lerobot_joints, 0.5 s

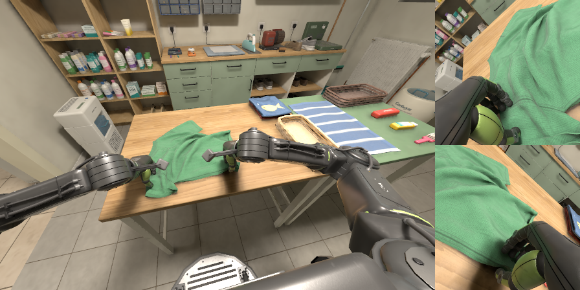R joints 62 43 -65 133 41 -100 75, 414 -128 36, 0 0 -100, 100 1 0, 26, tips 15 27 124, 21 68 126, 4 69 126, -12 67 121, -28 69 109. L joints 69 51 -76 131 41 -88 77, 429 157 16, 1 0 -100, -100 0 -1, 35, tips 15 -21 124, 21 -72 126, 4 -72 125, -13 -71 122, -28 -73 110. Torso joints 298. Base. Head -12 45. Camera 101 -17 470, 69 -15 -71, -21 -98 0
{"right_j1.pos": 62.0, "right_j2.pos": 42.7, "right_j3.pos": -64.9, "right_j4.pos": 133.0, "right_j5.pos": 41.0, "right_j6.pos": -100.0, "right_j7.pos": 74.5, "right_grip.pos": 27, "right_thumb_x.pos": 15.0, "right_thumb_y.pos": 26.7, "right_thumb_z.pos": 124.2, "right_index_x.pos": 21.0, "right_index_y.pos": 67.7, "right_index_z.pos": 125.7, "right_middle_x.pos": 3.9, "right_middle_y.pos": 68.5, "right_middle_z.pos": 125.6, "right_ring_x.pos": -12.4, "right_ring_y.pos": 67.2, "right_ring_z.pos": 121.3, "right_little_x.pos": -27.8, "right_little_y.pos": 69.4, "right_little_z.pos": 109.3, "left_j1.pos": 68.6, "left_j2.pos": 50.8, "left_j3.pos": -76.3, "left_j4.pos": 131.2, "left_j5.pos": 41.0, "left_j6.pos": -88.1, "left_j7.pos": 76.8, "left_grip.pos": 37, "left_thumb_x.pos": 14.6, "left_thumb_y.pos": -21.5, "left_thumb_z.pos": 124.4, "left_index_x.pos": 20.9, "left_index_y.pos": -71.5, "left_index_z.pos": 125.5, "left_middle_x.pos": 4.0, "left_middle_y.pos": -71.5, "left_middle_z.pos": 125.4, "left_ring_x.pos": -12.7, "left_ring_y.pos": -71.3, "left_ring_z.pos": 121.9, "left_little_x.pos": -28.0, "left_little_y.pos": -73.1, "left_little_z.pos": 109.6, "t1.pos": 298.3, "forward.pos": 0.0, "left.pos": 0.0, "turn_left.pos": 0.0, "pan.pos": -11.9, "tilt.pos": 45.0}

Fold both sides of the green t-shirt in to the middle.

{"right_j1.pos": 62.1, "right_j2.pos": 42.7, "right_j3.pos": -64.9, "right_j4.pos": 133.1, "right_j5.pos": 41.0, "right_j6.pos": -100.1, "right_j7.pos": 74.6, "right_grip.pos": 24, "right_thumb_x.pos": 15.1, "right_thumb_y.pos": 29.3, "right_thumb_z.pos": 123.7, "right_index_x.pos": 20.9, "right_index_y.pos": 64.3, "right_index_z.pos": 125.2, "right_middle_x.pos": 3.9, "right_middle_y.pos": 67.3, "right_middle_z.pos": 125.4, "right_ring_x.pos": -12.4, "right_ring_y.pos": 63.1, "right_ring_z.pos": 121.6, "right_little_x.pos": -27.8, "right_little_y.pos": 64.8, "right_little_z.pos": 109.5, "left_j1.pos": 68.4, "left_j2.pos": 50.8, "left_j3.pos": -76.5, "left_j4.pos": 131.2, "left_j5.pos": 40.9, "left_j6.pos": -87.9, "left_j7.pos": 76.9, "left_grip.pos": 0, "left_thumb_x.pos": 17.0, "left_thumb_y.pos": -49.0, "left_thumb_z.pos": 117.0, "left_index_x.pos": 20.9, "left_index_y.pos": -58.2, "left_index_z.pos": 122.3, "left_middle_x.pos": 4.0, "left_middle_y.pos": -63.2, "left_middle_z.pos": 123.3, "left_ring_x.pos": -12.7, "left_ring_y.pos": -64.5, "left_ring_z.pos": 121.8, "left_little_x.pos": -27.2, "left_little_y.pos": -66.9, "left_little_z.pos": 109.6, "t1.pos": 298.3, "forward.pos": 0.0, "left.pos": 0.2, "turn_left.pos": 0.0, "pan.pos": -12.0, "tilt.pos": 45.0}
